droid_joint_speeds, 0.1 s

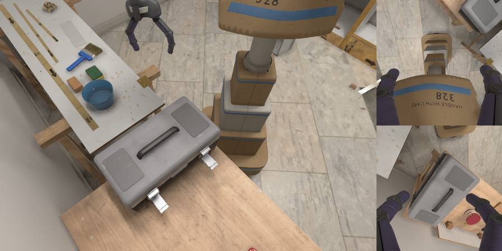R joints -4 126 21 119 -68 37 61, 315 -409 409, 15 12 -98, 20 97 15, 91, tips 0 -56 146, 0 52 147. L joints 163 -19 -133 65 12 90 -28, 280 -52 565, 0 0 -100, 0 -100 0, 126, tips 0 75 146, 0 -74 147. Torso joints 687. Camera 845 -266 894, -50 -4 -87, -7 100 0

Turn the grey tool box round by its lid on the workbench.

[0.08, -0.52, -0.08, 0.17, 0.19, -0.53, 0.61, 0.41, 0.000, 0.025, 0.001, 0.000, -0.035, 0.002, 0.00, 0.00, 0.00, 0.01, 0.00, 0.00, 0.00, 0.00, 0.000, 0.000, 0.000, 0.000, 0.000, 0.000, 0.000]
